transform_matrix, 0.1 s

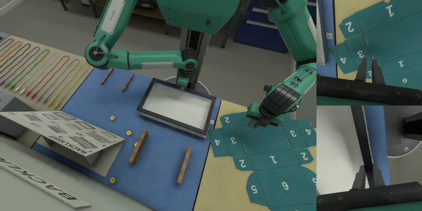R 282 45 844, 0 0 -100, -100 0 0, 17. L 402 391 897, 3 3 -100, 4 100 4, 12. Base. Camera 793 131 1549, -44 -21 -87, -38 93 -3
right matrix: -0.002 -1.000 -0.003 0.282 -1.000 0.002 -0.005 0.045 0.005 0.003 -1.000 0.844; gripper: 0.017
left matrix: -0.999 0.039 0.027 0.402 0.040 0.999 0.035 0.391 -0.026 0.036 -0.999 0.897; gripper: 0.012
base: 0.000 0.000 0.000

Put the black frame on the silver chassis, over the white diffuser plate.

right matrix: -0.002 -1.000 0.002 0.280 -1.000 0.002 0.001 0.053 -0.001 -0.002 -1.000 0.839; gripper: 0.000
left matrix: -1.000 -0.007 0.006 0.402 -0.007 1.000 -0.010 0.394 -0.006 -0.010 -1.000 0.899
